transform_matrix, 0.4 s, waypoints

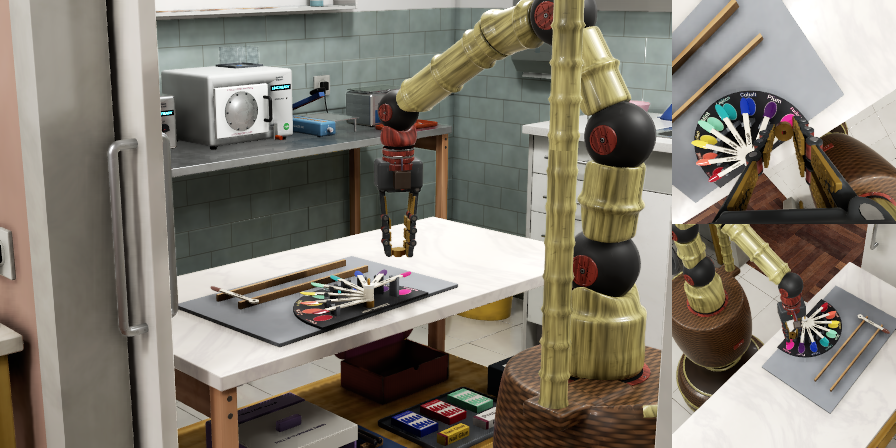R 495 54 111, 1 -1 -100, -51 -86 0, 28. Camera -993 1401 648, 76 -61 -24, -63 -78 -1
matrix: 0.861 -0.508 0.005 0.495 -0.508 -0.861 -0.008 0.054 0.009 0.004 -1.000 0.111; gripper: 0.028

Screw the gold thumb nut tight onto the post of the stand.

matrix: 1.000 -0.002 0.003 0.466 -0.002 -1.000 0.001 0.143 0.003 -0.001 -1.000 0.110; gripper: 0.022
